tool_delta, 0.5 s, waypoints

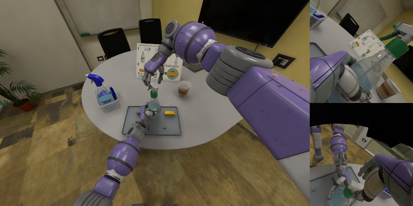R -2 316 418, -1 100 0, -85 -1 -52, 40, tips 15 19 125, 24 74 126, 6 74 126, -10 40 66. L 6 506 423, 82 14 55, 56 0 -83, 63, tips 16 -11 124, 20 -91 127, 4 -87 125, -13 -89 122. Base. Head 0 48. Camera 590, 0 74 67, 100 0 0

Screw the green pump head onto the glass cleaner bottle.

R499500525501500500479t499511500i500489500m500489500r500500500 L500500500500500500485t502473496i501508501m501513498r500504500 B500500500
